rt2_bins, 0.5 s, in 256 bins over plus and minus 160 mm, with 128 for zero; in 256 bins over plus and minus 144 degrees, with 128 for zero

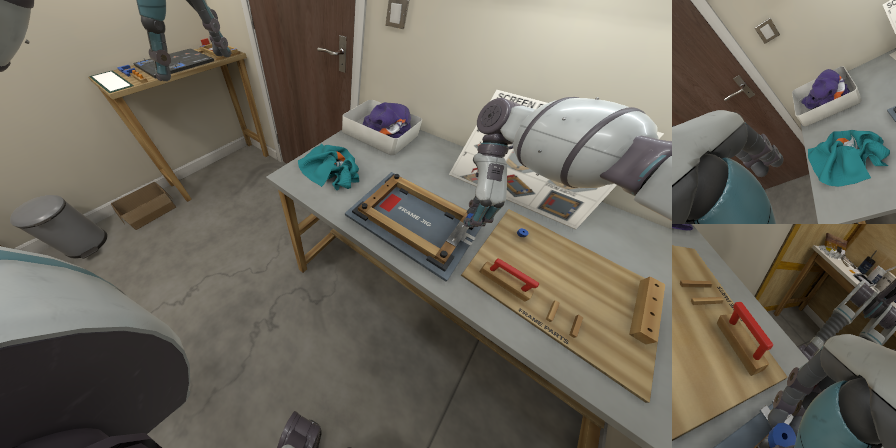R 763 -111 89, 0 1 -100, -98 -21 -1, 17, tips 22 38 153, 34 76 155, 9 75 154. L 541 517 446, 0 0 -100, -100 0 0, 119, tips 21 13 152, 30 -130 154, 6 -130 154. Base. Camera 198 35 601, 55 29 -78, 46 -89 0

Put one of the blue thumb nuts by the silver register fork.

0 124 133 125 128 128 134 250 128 128 128 128 128 128 128 128 128 128 128 128 128 128 128 0 128 128 128 128 128 128 128 128 128 128 128 128
